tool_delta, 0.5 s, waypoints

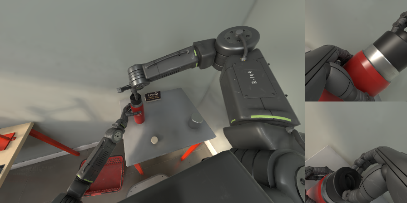R -95 390 390, 0 100 0, -35 0 94, 39, tips 12 12 104, 20 63 105, 5 63 105, -9 36 47, -18 35 43. L -97 497 386, 87 0 50, 50 0 -87, 69, tips 14 1 105, 18 -81 106, 4 -81 105, -10 -81 102, -23 -79 90. Base. Camera 643, 0 75 66, 100 0 0

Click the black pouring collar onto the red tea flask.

R496481453500500478516t501492500i500510500m500510500r500497503l500498503 L500499499500499500485t497469498i499517501m499509500r499505501l500501501 B500500500
